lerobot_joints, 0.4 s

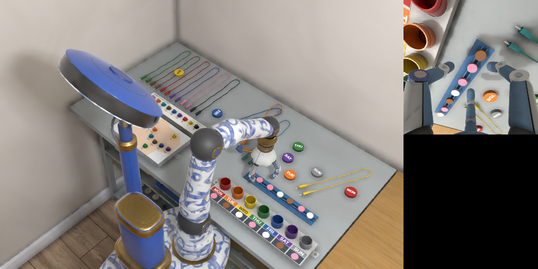R joints -3 2 -7 119 0 60 -4, 402 -24 57, -1 0 -100, 100 -1 -1, 70, tips 0 -43 147, 37 21 147, -37 22 147. Torso joints 346. Base. Camera -616 -625 1487, 52 46 -73, 68 -74 2
{"j1.pos": -2.7, "j2.pos": 1.9, "j3.pos": -7.0, "j4.pos": 118.5, "j5.pos": 0.4, "j6.pos": 60.2, "j7.pos": -4.1, "grip.pos": 49, "thumb_x.pos": 0.0, "thumb_y.pos": -43.1, "thumb_z.pos": 146.7, "index_x.pos": 36.8, "index_y.pos": 21.5, "index_z.pos": 146.9, "middle_x.pos": -37.1, "middle_y.pos": 21.6, "middle_z.pos": 146.8, "t1.pos": 345.6, "forward.pos": 0.0, "left.pos": 0.0, "turn_left.pos": 0.0}

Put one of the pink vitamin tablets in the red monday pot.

{"j1.pos": -2.7, "j2.pos": 2.6, "j3.pos": -7.0, "j4.pos": 119.0, "j5.pos": 0.7, "j6.pos": 59.0, "j7.pos": -4.3, "grip.pos": 49, "thumb_x.pos": 0.0, "thumb_y.pos": -43.3, "thumb_z.pos": 146.8, "index_x.pos": 37.0, "index_y.pos": 21.7, "index_z.pos": 146.9, "middle_x.pos": -37.2, "middle_y.pos": 21.9, "middle_z.pos": 146.7, "t1.pos": 345.6, "forward.pos": 0.0, "left.pos": 0.0, "turn_left.pos": 0.0}
